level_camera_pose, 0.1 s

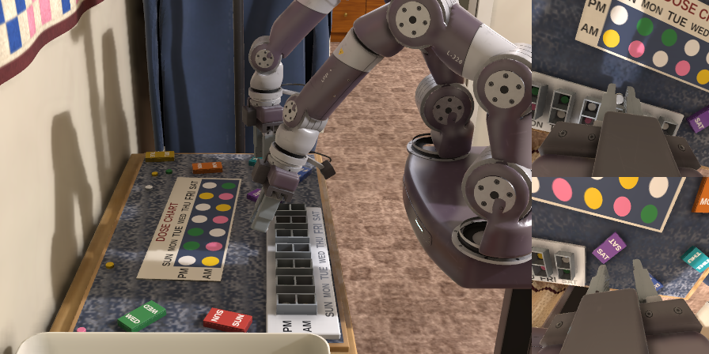R -1 578 1334, -1 100 0, -36 0 93, 41. L -10 609 1099, -36 93 -4, -12 0 99, 17. Base. Camera 1466, 0 43 90, 100 0 0
R500645583499600500464500593041 L498652525464593496488500599017 B500500500

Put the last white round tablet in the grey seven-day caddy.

L507653525465594494482500598015
